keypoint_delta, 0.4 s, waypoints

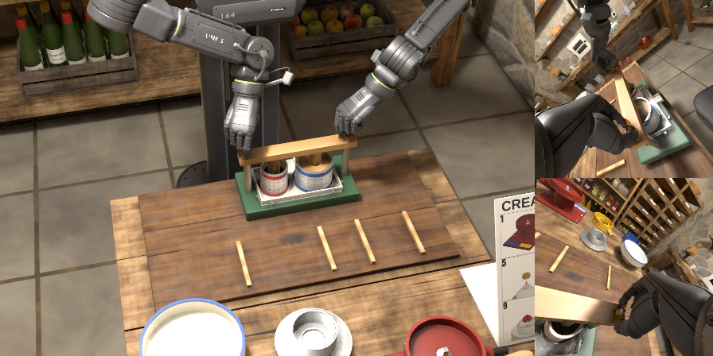R -44 1082 1139, 0 100 0, -24 0 -97, 13, tips 6 21 104, 15 57 106, 5 36 61, -8 34 54, -18 33 49. L 174 1081 1189, 0 100 0, 92 0 40, 4, tips 20 -29 103, 12 -56 105, 5 -36 56, -8 -35 50, -18 -34 46. Base. Camera 1258, 0 72 70, 100 0 0

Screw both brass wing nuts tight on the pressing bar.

R499499500496500487501500513t507505500i498496499m500500496r500500497l501500498 L499500502505499497491499504t492505501i501500500m500500503r500500503l500501502 B500500500
